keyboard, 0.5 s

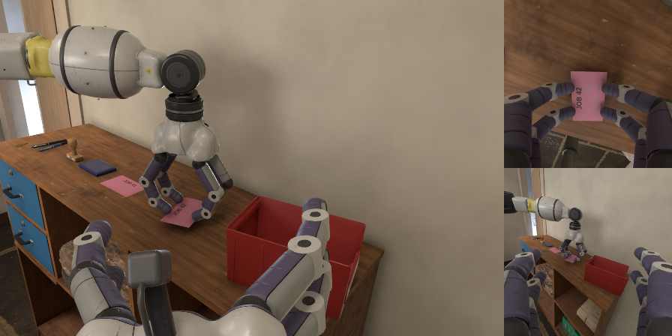R -34 247 333, 0 7 100, 99 -16 1, 202, tips 29 -117 235, 29 116 235, -29 116 235, -29 -116 235. L -138 481 813, 0 100 0, 95 0 -31, 54, tips 29 40 220, 29 -40 220, -29 -40 220, -29 41 220. Camera 1472, 2 41 91, 100 -5 0

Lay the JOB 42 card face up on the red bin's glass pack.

L> d4 r12 s3 i1 l1 x3
